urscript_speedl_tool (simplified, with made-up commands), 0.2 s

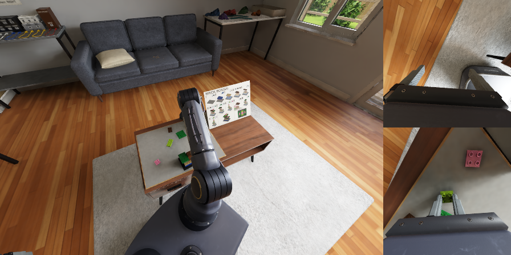R -32 784 673, 0 100 0, 93 0 -37, 24. L -625 647 -108, 0 100 0, 66 0 75, 110. Base. Head -49 50. Camera 1244, 0 77 64, 100 0 0

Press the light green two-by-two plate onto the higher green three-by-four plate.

right: speedl(in_tool([-0.045, 0.015, -0.180, 0.00, 0.00, 0.20]), a=5)
right: rq_move(254)
left: speedl(in_tool([0.000, 0.000, 0.000, 0.00, 0.00, 0.00]), a=5)
left: rq_move(0)
set_base([0.000, 0.000, 0.00])
set_head([0.00, 0.00])
